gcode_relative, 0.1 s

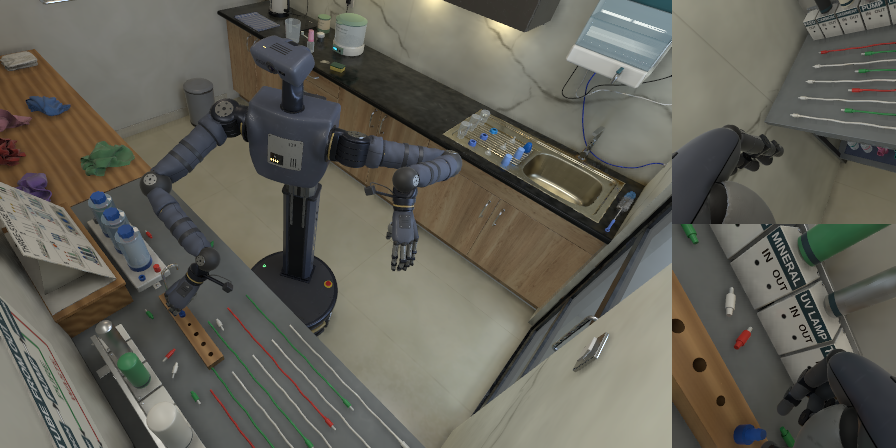R 599 -180 938, -9 -33 -94, 97 -26 0, 14, tips 15 26 124, 15 67 125, 6 43 74, -10 41 66, -22 39 60. L 360 430 1210, 0 0 -100, -94 -34 0, 96, tips 15 12 123, 21 -106 124, 4 -106 125, -13 -107 122, -28 -104 102. Base. Camera 1097 354 2079, -67 -10 -74, -25 96 11

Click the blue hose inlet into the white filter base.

T1 G91 G1 X0.2 Y-0.5 Z-0.4 A-0.1 B0.3 C-0.3 S13.8
